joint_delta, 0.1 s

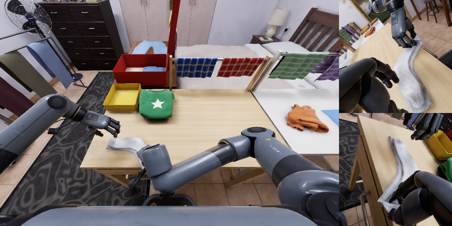R joints 50 29 -90 133 22 -87 75, 284 92 801, -14 -12 -98, 77 62 -18, 6, tips 17 37 123, 25 59 124, 6 60 124, -13 57 121. L joints -5 68 3 121 106 -80 -63, 409 295 855, 0 -6 -100, -1 100 -6, 56, tips 17 -10 124, 27 -82 124, 6 -83 125, -16 -83 121. Torso joints 599. Base. Head 0 50. Camera 127 0 1350, 64 0 -77, 0 -100 0

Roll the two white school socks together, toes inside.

R508485520486547485488496t500502500i500497500m500496500r500494500 L500500500501500500500500t500500500i500500500m500500500r500500500 B500500500
